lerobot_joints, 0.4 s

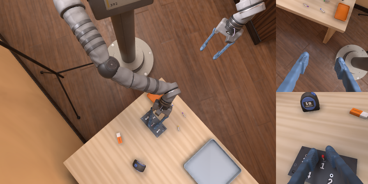R joints 78 -8 -112 52 76 -105 -29, 702 -43 42, 57 -55 -62, -69 -72 0, 18. L joints 42 78 -27 124 129 -102 18, 441 328 246, 24 -34 -91, -82 -57 0, 60. Camera 637 -111 1053, -14 5 -99, 32 95 0
{"right_j1.pos": 77.6, "right_j2.pos": -8.0, "right_j3.pos": -112.3, "right_j4.pos": 51.8, "right_j5.pos": 76.4, "right_j6.pos": -105.2, "right_j7.pos": -28.8, "right_grip.pos": 15, "left_j1.pos": 42.3, "left_j2.pos": 77.7, "left_j3.pos": -26.8, "left_j4.pos": 123.6, "left_j5.pos": 128.8, "left_j6.pos": -101.6, "left_j7.pos": 18.1, "left_grip.pos": 48}

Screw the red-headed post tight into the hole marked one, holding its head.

{"right_j1.pos": 84.8, "right_j2.pos": 11.1, "right_j3.pos": -119.4, "right_j4.pos": 83.5, "right_j5.pos": 51.4, "right_j6.pos": -78.0, "right_j7.pos": -46.7, "right_grip.pos": 15, "left_j1.pos": 42.3, "left_j2.pos": 77.7, "left_j3.pos": -26.8, "left_j4.pos": 123.5, "left_j5.pos": 128.8, "left_j6.pos": -101.7, "left_j7.pos": 18.1, "left_grip.pos": 48}
